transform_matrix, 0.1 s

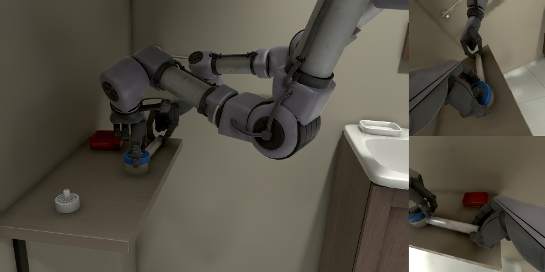R 596 10 19, -26 56 -79, 90 43 1, 15, tips 15 32 123, 22 61 124, 5 62 125, -12 43 55, -28 40 51. L 519 162 41, 0 1 -100, -67 74 0, 59, tips 16 -10 125, 24 -84 125, 5 -83 126, -11 -40 59, -27 -38 53. Base. Camera -114 748 415, 56 -75 -35, -79 -61 4
right matrix: -0.339 0.904 -0.259 0.596 0.710 0.427 0.560 0.010 0.617 0.006 -0.787 0.019; gripper: 0.015; thumb: 0.015 0.032 0.123; index: 0.022 0.061 0.124; middle: 0.005 0.062 0.125; ring: -0.012 0.043 0.055; little: -0.028 0.040 0.051
left matrix: -0.743 -0.669 0.000 0.519 -0.669 0.743 0.006 0.162 -0.004 0.004 -1.000 0.041; gripper: 0.059; thumb: 0.016 -0.010 0.125; index: 0.024 -0.084 0.125; middle: 0.005 -0.083 0.126; ring: -0.011 -0.040 0.059; little: -0.027 -0.038 0.053
base: 0.000 0.000 0.000

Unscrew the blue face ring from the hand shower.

right matrix: -0.337 0.903 -0.266 0.593 0.711 0.429 0.557 0.010 0.617 -0.002 -0.787 0.016; gripper: 0.000; thumb: 0.019 0.062 0.110; index: 0.021 0.046 0.119; middle: 0.005 0.047 0.118; little: -0.027 0.039 0.051
left matrix: -0.964 -0.266 -0.004 0.519 -0.266 0.964 -0.002 0.163 0.004 -0.001 -1.000 0.041; gripper: 0.072; thumb: 0.015 -0.002 0.124; index: 0.024 -0.089 0.125; middle: 0.005 -0.089 0.125; ring: -0.011 -0.040 0.063; little: -0.027 -0.038 0.057
